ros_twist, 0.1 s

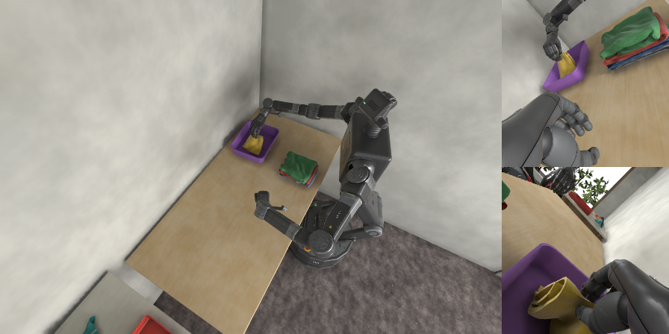R 582 -243 109, 19 32 -93, 17 92 35, 6, tips 15 40 124, 21 62 126, 4 60 126, -12 54 122, -27 55 109. L 420 251 122, 4 -17 -99, -21 96 -17, 24, tips 15 -27 125, 21 -66 125, 4 -67 125, -13 -67 121, -27 -69 109. Base. Camera 325 950 1383, 14 -58 -80, -97 -24 0

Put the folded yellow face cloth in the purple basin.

right_twist: {linear: {x: -0.011, y: -0.041, z: -0.055}, angular: {x: -0.03, y: 0.04, z: 0.00}}
right_gripper: {position: 0.000}
right_thumb: {thumb_x: 0.000, thumb_y: 0.000, thumb_z: 0.000}
right_index: {index_x: 0.000, index_y: 0.000, index_z: 0.000}
right_middle: {middle_x: 0.000, middle_y: 0.000, middle_z: 0.000}
right_ring: {ring_x: 0.000, ring_y: 0.000, ring_z: 0.000}
right_little: {little_x: 0.000, little_y: 0.000, little_z: 0.000}
left_twist: {linear: {x: 0.000, y: 0.000, z: 0.000}, angular: {x: 0.00, y: 0.00, z: 0.00}}
left_gripper: {position: 0.024}
left_thumb: {thumb_x: 0.000, thumb_y: 0.000, thumb_z: 0.000}
left_index: {index_x: 0.000, index_y: 0.000, index_z: 0.000}
left_middle: {middle_x: 0.000, middle_y: 0.000, middle_z: 0.000}
left_ring: {ring_x: 0.000, ring_y: 0.000, ring_z: 0.000}
left_little: {little_x: 0.000, little_y: 0.000, little_z: 0.000}
cmd_vel: {linear: {x: 0.000, y: 0.000}, angular: {z: 0.00}}
